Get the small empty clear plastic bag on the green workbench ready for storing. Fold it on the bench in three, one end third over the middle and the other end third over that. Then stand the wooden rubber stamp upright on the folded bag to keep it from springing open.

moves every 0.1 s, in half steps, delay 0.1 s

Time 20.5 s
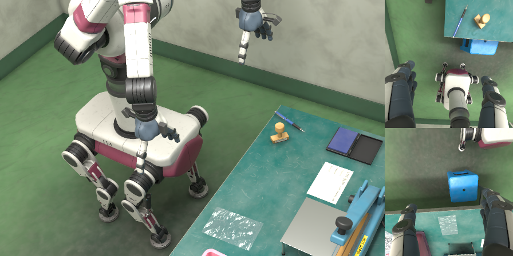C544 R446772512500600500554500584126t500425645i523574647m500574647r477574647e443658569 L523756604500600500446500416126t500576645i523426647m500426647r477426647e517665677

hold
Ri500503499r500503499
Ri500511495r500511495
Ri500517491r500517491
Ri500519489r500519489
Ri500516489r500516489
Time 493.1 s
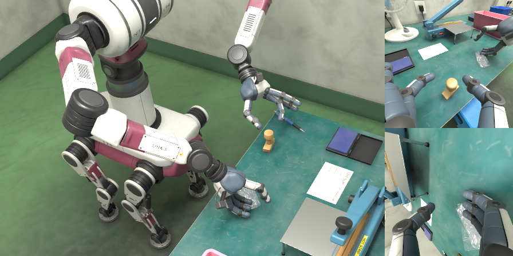C544 R513806486563577486425564517055t500463645i523535647m500535647r477535647e410719501 L530790554529548417405503469054t500537645i523398629m500465646r477398629e538718664

L510500503508536505500
L512502505506538503500
L512504503506538501500
L512506503504538498500
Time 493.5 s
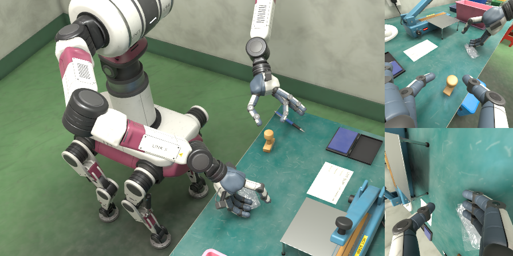C544 R513806486563577486425564517055t500463645i523535647m500535647r477535647e410719501 L532790555505554416400501495054t500537645i523398629m500465646r477398629e538714669

L512506503504538498500
L512506505504538498500
L510504503504538498500
L510504501504538500500
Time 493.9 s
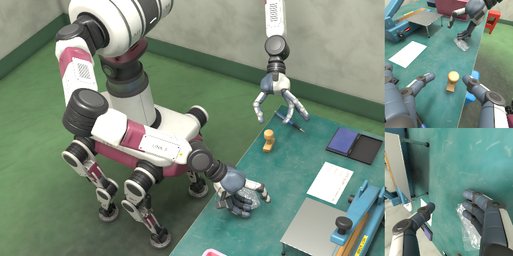C544 R513806486563577486425564517055t500463645i523535647m500535647r477535647e410719501 L534792556482557420403502523054t500537645i523398629m500465646r477398629e539717670

L510506501504538500500
L510506503504538498500
L510504501504538498500
L512504501504538498500
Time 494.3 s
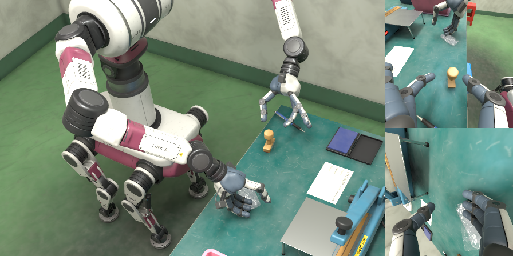C544 R513806486563577486425564517055t500463645i523535647m500535647r477535647e410719501 L536793556461559429413501549054t500537645i523398629m500465646r477398629e538721665

L510506501504536500500
L506504501504526500500
L504502500502518500500
hold
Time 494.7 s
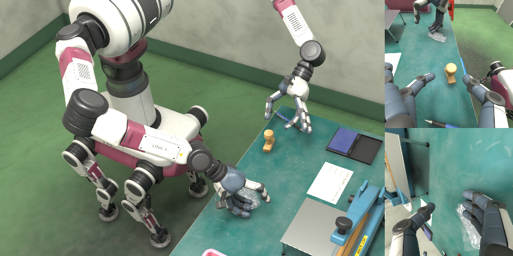C544 R513806486563577486425564517055t500463645i523535647m500535647r477535647e410719501 L537794557445561443427500569054t500537645i523398629m500465646r477398629e535727655

hold
hold
L496504498t500496500m500504500
L490508495i500500501m500506499
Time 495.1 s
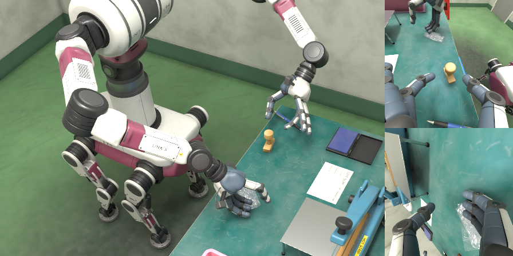C544 R513806486563577486425564517055t500463645i523535647m500535647r477535647e410719501 L538794557443561445430500572054t500537645i523398629m500465646r477398629e534728653

L485514491t500486498i500502502m500520496r500504504
L481518488t500496499i500500501m500505499r500499500
L477520486t500501500m500496501
L479518484t500504501i500499499
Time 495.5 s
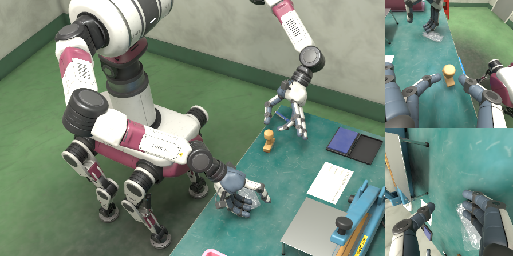C544 R513806486563577486425564517055t500463645i523535647m500535647r477535647e410719501 L534797555443561445430500572035t500529644i523398630m500476645r477398630e533729652

L483518485
L487516487r500498498
L489512491
L493506493
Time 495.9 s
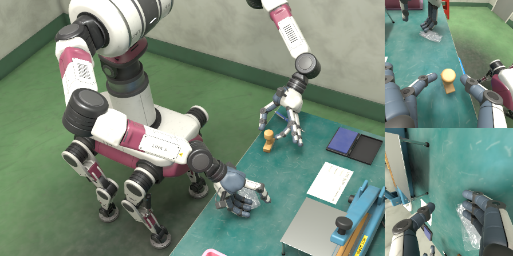C544 R513806486563577486425564517055t500463645i523535647m500535647r477535647e410719501 L531800552443561445430500572045t500532645i523398629m500469646r477399631e532731649

L496504496
hold
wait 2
Lt500495500m500504501r500498498
hold
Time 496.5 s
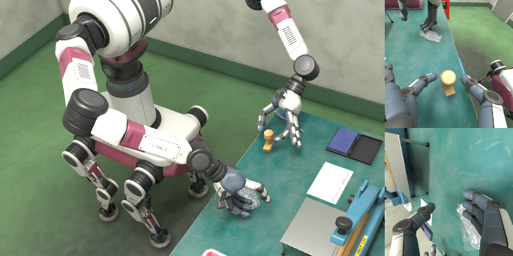C544 R513806486563577486425564517055t500463645i523535647m500535647r477535647e410719501 L530801551443561445430500571045t500532645i523398629m500469646r477399631e531732648

Lt500495500m500505500
Lt500495500m500506500r500498498
Lt500495500m500506500
Lt500495500m500505500
